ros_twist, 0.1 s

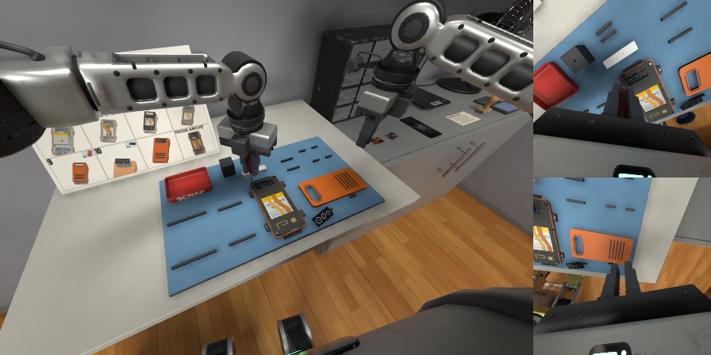R 407 -328 140, 0 0 -100, 50 -86 0, 11. L 444 -68 79, 1 0 -100, -59 -81 0, 12. Base. Head -15 47. Camera 116 -20 405, 65 -17 -74, -26 -97 0

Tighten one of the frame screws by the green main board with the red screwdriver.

right_twist: {linear: {x: 0.000, y: 0.000, z: 0.000}, angular: {x: 0.00, y: 0.00, z: 0.00}}
right_gripper: {position: 0.011}
left_twist: {linear: {x: 0.000, y: 0.000, z: 0.030}, angular: {x: 0.00, y: 0.04, z: 0.31}}
left_gripper: {position: 0.000}
cmd_vel: {linear: {x: 0.000, y: 0.000}, angular: {z: 0.00}}
head: {pan: 0.00, tilt: 0.00}
